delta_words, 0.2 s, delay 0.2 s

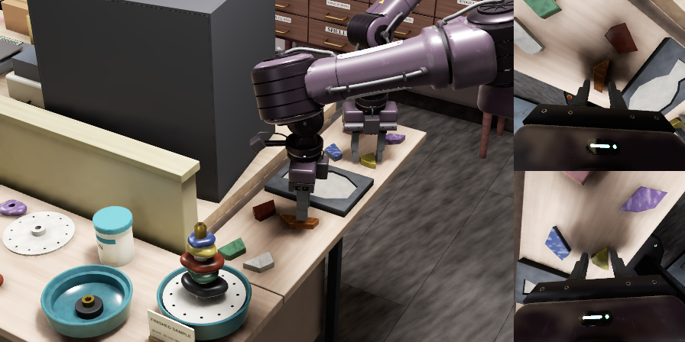R 227 988 1569, 0 100 0, 100 0 0, 41. L 78 963 1341, 0 100 0, 14 0 99, 34. Base. Camera 1007, -1 55 84, 100 1 0

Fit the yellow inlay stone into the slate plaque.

R up 2 near 1 tipaway 0 close 13 L right 0 B500500500
